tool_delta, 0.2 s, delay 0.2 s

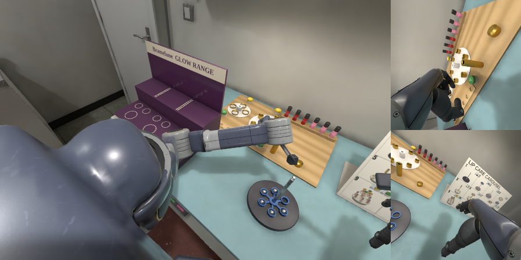R 418 411 111, 0 100 0, 77 0 63, 96, tips 15 -12 123, 21 106 124, 4 106 125, -13 107 122, -28 104 102. L 253 509 461, -33 84 43, -79 0 -61, 15, tips 17 -25 107, 17 -68 108, 6 -43 74, -10 -40 66, -21 -39 60. Base. Head 51 46. Camera 606, 0 72 70, 100 0 0

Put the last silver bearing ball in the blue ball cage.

R500500501500500500500 L495500506498500497501t500500500i499500500m500500500r500500499l500500500
